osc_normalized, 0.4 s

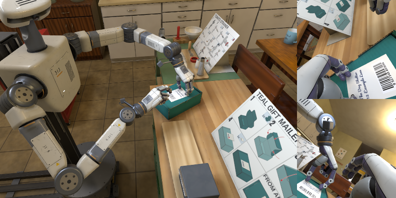R 588 36 151, 65 57 -50, 38 33 87, 46, tips 15 16 125, 23 77 125, 6 77 125, -10 40 66, -21 39 60. L 679 166 96, 5 6 -100, -71 71 1, 40, tips 15 -19 125, 23 -74 125, 6 -75 125, -10 -40 67, -21 -39 60. Base. Camera 622 -670 763, -12 74 -66, 99 13 -4

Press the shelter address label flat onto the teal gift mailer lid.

[-0.003, -0.001, 0.001, 0.000, 0.000, 0.000, 0.05, 0.000, 0.000, 0.000, 0.000, 0.000, 0.000, 0.000, 0.000, 0.000, 0.000, 0.000, 0.000, 0.000, 0.000, 0.000, -0.235, -0.164, -0.047, 0.000, 0.000, 0.000, 0.15, 0.000, 0.000, 0.000, 0.000, 0.000, 0.000, 0.000, 0.000, 0.000, 0.000, 0.000, 0.000, 0.000, 0.000, 0.000, 0.000, 0.000, 0.000]
